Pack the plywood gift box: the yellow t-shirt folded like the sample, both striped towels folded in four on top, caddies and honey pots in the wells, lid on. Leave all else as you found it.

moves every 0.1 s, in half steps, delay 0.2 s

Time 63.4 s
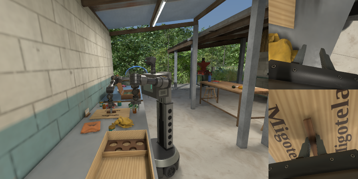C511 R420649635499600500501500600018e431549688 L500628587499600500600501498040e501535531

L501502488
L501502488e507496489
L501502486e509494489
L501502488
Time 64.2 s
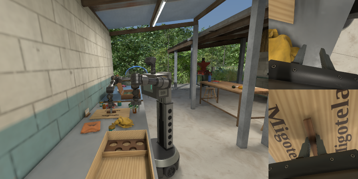C511 R420649635499600500501500600018e431549688 L500629582499600500600501498040e504535527

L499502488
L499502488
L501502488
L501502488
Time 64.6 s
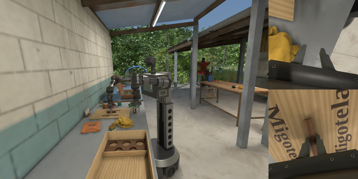C511 R420649635499600500501500600018e431549688 L500630580499600500600501498040e505535524

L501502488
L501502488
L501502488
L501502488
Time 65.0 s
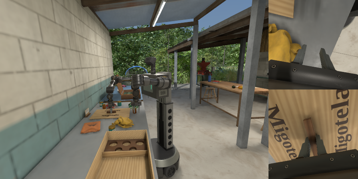C511 R420649635499600500501500600018e431549688 L501630577499600501600501498040e507536522

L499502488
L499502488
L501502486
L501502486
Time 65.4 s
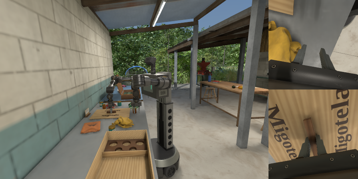C511 R420649635499600500501500600018e431549688 L501630575499600501600501498040e508536520

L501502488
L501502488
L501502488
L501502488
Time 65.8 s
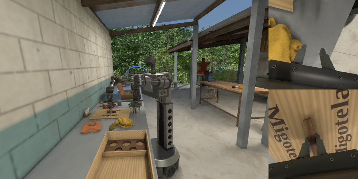C511 R420649635499600500501500600018e431549688 L501631572499600501600501498040e510537518

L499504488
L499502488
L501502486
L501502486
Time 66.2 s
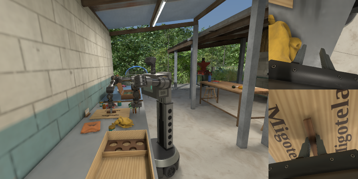C511 R420649635499600500501500600018e431549688 L501632570499600501600501498040e512538516

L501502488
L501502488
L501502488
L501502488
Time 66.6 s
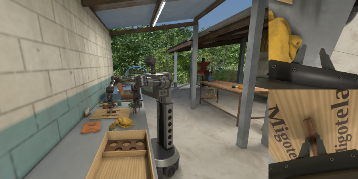C511 R420649635499600500501500600018e431549688 L501632567499600501600501498040e514538513

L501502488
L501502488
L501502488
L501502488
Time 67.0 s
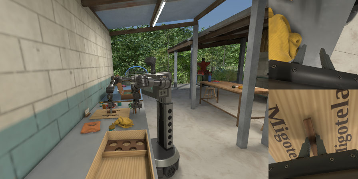C511 R420649635499600500501500600018e431549688 L501632565499600501600501498040e516539511

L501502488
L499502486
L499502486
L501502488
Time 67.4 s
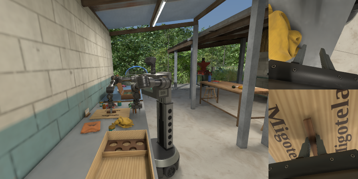C511 R420649635499600500501500600018e431549688 L501633563499600501600501498040e518539509

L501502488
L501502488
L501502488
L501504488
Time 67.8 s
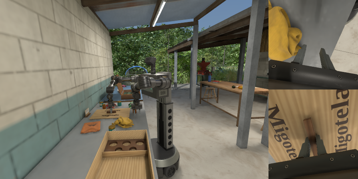C511 R420649635499600500501500600018e431549688 L501633560499600501600501498040e520540507

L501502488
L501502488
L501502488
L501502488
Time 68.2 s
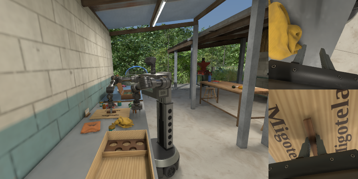C511 R420649635499600500501500600018e431549688 L502634558499600501600501498040e521540506

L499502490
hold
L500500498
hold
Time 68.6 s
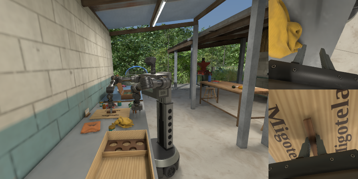C511 R420649635499600500501500600018e431549688 L501634556499600501600501498040e523541504

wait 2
L500500496
L501502490
L501502488
L501502488e509496493
L499502488e509496493
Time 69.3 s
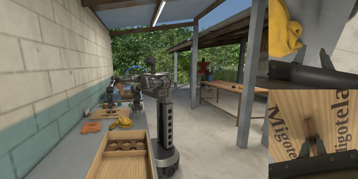C511 R420649635499600500501500600018e431549688 L502634554499600500600501498040e524541503

L499502488e509498493
L501504488e511502491
L501502488
L501502488
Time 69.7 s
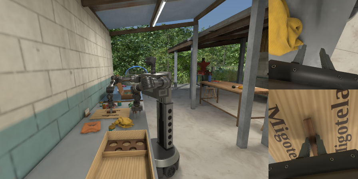C511 R420649635499600500501500600018e431549688 L502635552499600501600501498040e526540502

L501500488
L501502486
L501502486
L499502488
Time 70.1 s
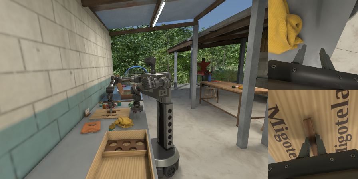C511 R420649635499600500501500600018e431549688 L502635550499600500600501498040e528541501

L499502488
L501502488
L501502488
L501502488
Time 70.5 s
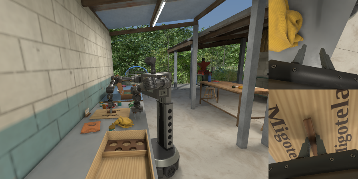C511 R420649635499600500501500600018e431549688 L502636547499600501600501498040e530541500

L501502488
L501502488
L501502488
L501502488
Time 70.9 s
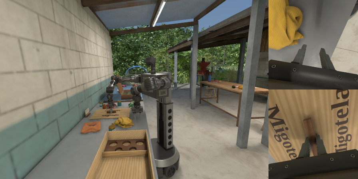C511 R420649635500600500501500600018e431549688 L502636545499600501600501498040e532542498

L501502488
L499502488
L499502486
L501502486
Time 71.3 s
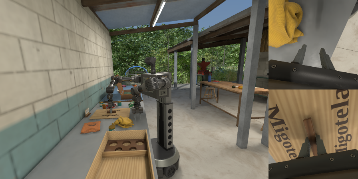C511 R420649635500600500501500600018e431549688 L502637543499600501600501498040e534542497

L501502488
L501502488
L501502488
L501502488
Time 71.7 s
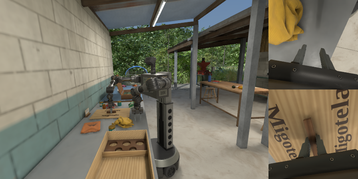C511 R420649635500600500501500600018e431549688 L502637540499600501600501498040e536543496

L501502488
L501502488
L501502488
L499502488
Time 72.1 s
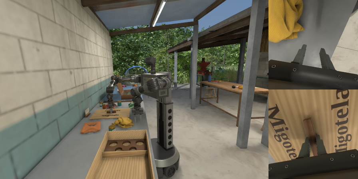C511 R420649635500600500501500600018e431549688 L502638537499600501600501498040e538543495

L499502488
L501502488
L501502488
L501502486
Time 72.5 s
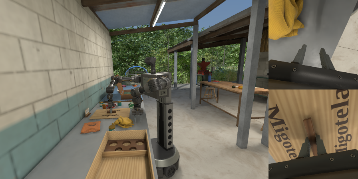C511 R420649635500600500501500600018e431549688 L502638535499600501600501498040e539544494

L501502486
L501502488
L501502488
L499502488
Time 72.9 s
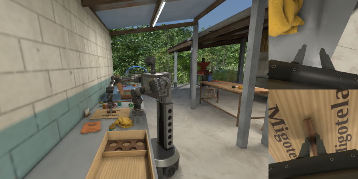C511 R420649635500600500501500600018e431549688 L503639532499600501600501498040e541544493

L501502488
L501502488
L501502488
L499502488
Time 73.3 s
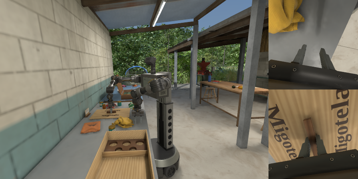C511 R420649635500600500501500600018e431549688 L503639530499600501600501498040e543544492

L499502488
L501502488e509494495
L501502488
L501502486
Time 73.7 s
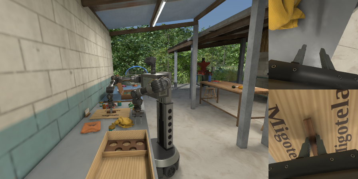C511 R420649635500600500501500600018e431549688 L503639528499600501600501498040e544544491

L501504488
L501502492
hold
hold
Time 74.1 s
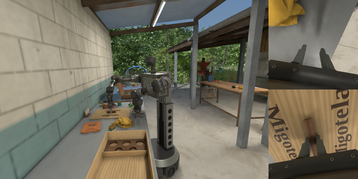C511 R420649635500600500501500600018e431549687 L503640525499600501600501498040e546544491

hold
L500500498
L501500494
L501502488
L501502488
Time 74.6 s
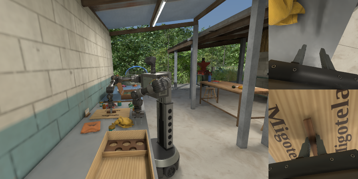C511 R420649635500600500501500600018e431549687 L503640525499600500600501498040e546544491

L501502488
L501502488
L501502488
L501502488
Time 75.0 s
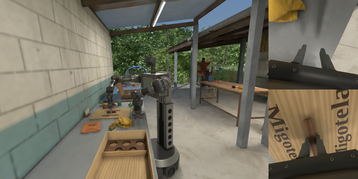C511 R420649635500600500501500600018e431549687 L503641522499600501600501498040e548545490

L499502488
L499502486
L501502488
L501502488
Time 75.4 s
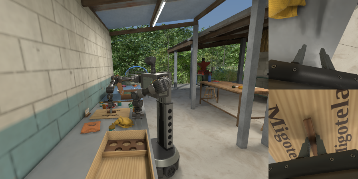C511 R420649635500600500501500600018e431549687 L503641520499600501600501498040e549545489

L501502488
L499502486
L501502488
L501502488
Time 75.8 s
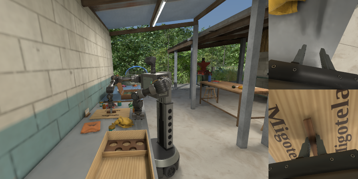C511 R420649635500600500501500600018e431549687 L503641517499600501600501498040e550545489

L501502488
L501502488
L501502488
L501502488
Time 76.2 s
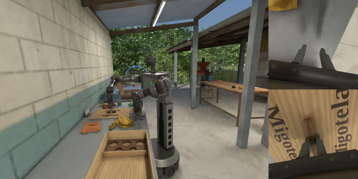C511 R420649635500600500501500600018e431549687 L503642515499600501600501498040e551546488

L499502488
L501502488
L501502488
L501502486
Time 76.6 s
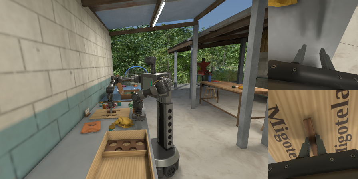C511 R420649635500600500501500600018e431549687 L503642512499600501600501498040e552546488

L501502488
L501502488
L501502488
L501502486
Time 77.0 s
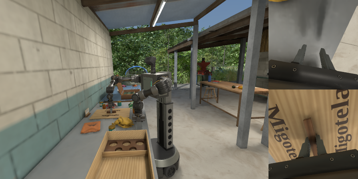C511 R420649635500600500501500600018e431549687 L504643510499600501600501498040e554546488

L501502488
L501502488
L499502488
L499502486
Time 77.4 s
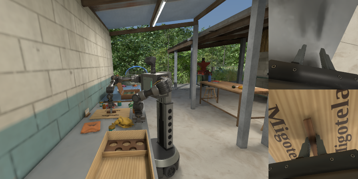C511 R420649635500600500501500600018e431549687 L504643507499600501600501498040e555547487

L499502488
L501500488
L501500488
L501502486
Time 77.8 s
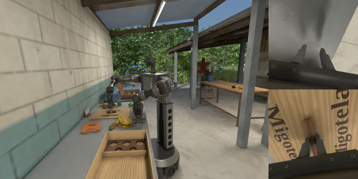C511 R420649635500600500501500600018e431549687 L504644505500600501600501498040e555547487

L501502488
L501502488
L501502488
L501502488
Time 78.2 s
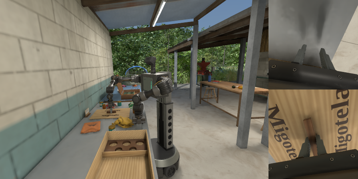C511 R420649635500600500501500600018e431549687 L504644502499600501600501498040e556547487

L501502488
L501502488
L501502488
L499502488
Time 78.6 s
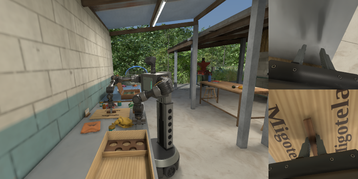C511 R420649635500600500501500600018e431549687 L504645500499600501600501498040e557548487

L499502488
L501502488
L501502488
L501502488e504494498
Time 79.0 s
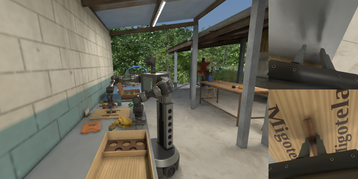C511 R420649635500600500501500600018e431549687 L504645498500600501600500498040e557548487

L499502488
L499502488
L501502488
L501502488
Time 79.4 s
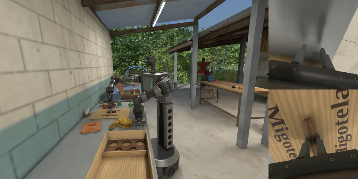C511 R420649635500600500501500600018e431549688 L504646495499600500600501498040e558547487

L501502490
L501500494
hold
hold
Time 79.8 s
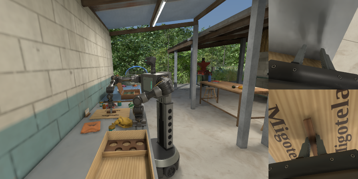C511 R420649635500600500501500600018e431549688 L504646493500600501600500498040e558548486

hold
L500480502
L500458504
L499430508
L499414514500500500503
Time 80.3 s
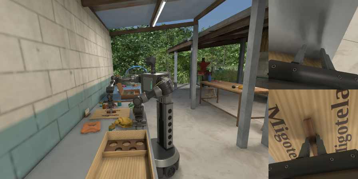C511 R420649635500600500501500600018e431549688 L504644493499600501600501498040e559546486

L498414526
L496426540500500500508e501458506
L492446562e483454512
L488464581500500500506e468456517
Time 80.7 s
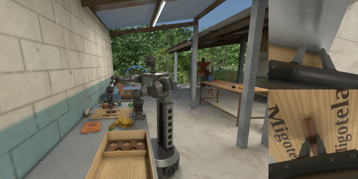C511 R420649635500600500501500600018e431549687 L504628497499600500600501498048e561538487

L485476595e456462520
L485480599502500498506
L485480599
L485480599502500500506
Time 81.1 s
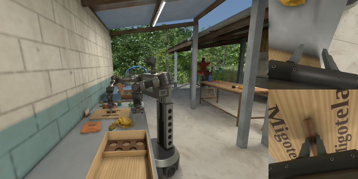C511 R420649635500600500501500600018e431549687 L502622510499600500600501498054e556532489

L487480599
L485478599500500500505e436474536
L485478599e432470544
L485480597500500500504e431470550
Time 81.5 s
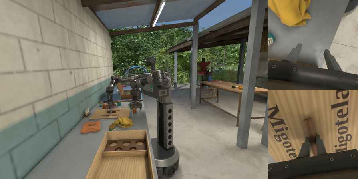C511 R420649635500600500501500600018e431549687 L499618531499600501600501498071e542527496

L488482587
L491486571
L493490554
L494492538
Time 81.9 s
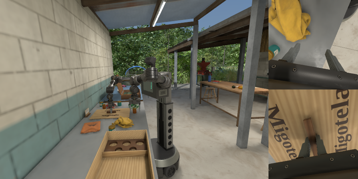C511 R420649635500600500501500600018e431549687 L496614549499600500600501498075e530522505

L496496520
L499498506502500500503
L500500500
hold
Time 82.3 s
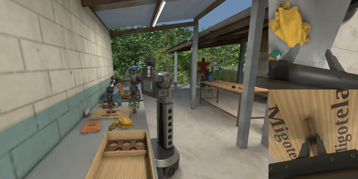C511 R420649635500600500501500600018e431549687 L495612556499600500600501498075e527521508

hold
hold
hold
L500502518
L500504542
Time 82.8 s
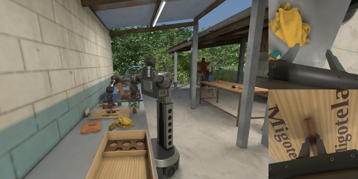C511 R420649635500600500501500600018e431549687 L495612556499600501600501498078e527521507

L497506572
L497508590
L497510600e428494578
L498510602
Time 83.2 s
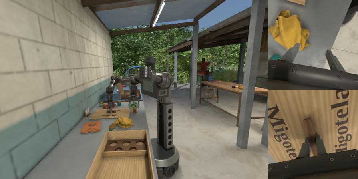C511 R420649635500600500501500600018e431549687 L495614567499600501600501498078e518521515

L498510602
L498510604
L498512602
L496510602
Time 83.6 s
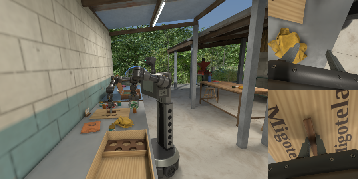C511 R420649635500600500501500600018e431549687 L495615584499600501600501498078e508521527

L498510602
L498510602
L499510600e468506601
L497512600e474506602
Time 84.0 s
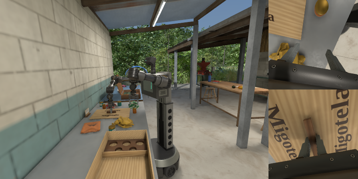C511 R420649635500600500501500600018e431549687 L494618607499600501600501498078e495523551

L497518596
L500526588
L500538568
L500544544
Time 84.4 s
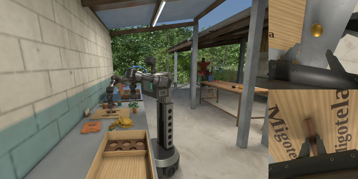C511 R420649635500600500501500600018e431549687 L493621626499600501600501498078e491526570

L502542524
L501532514
L499518508
L500508504
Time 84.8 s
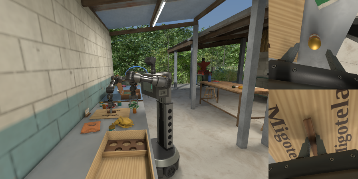C511 R420649635500600500501500600018e431549688 L494629632499600501600501498078e489532577

hold
hold
hold
L500512498
L500528498
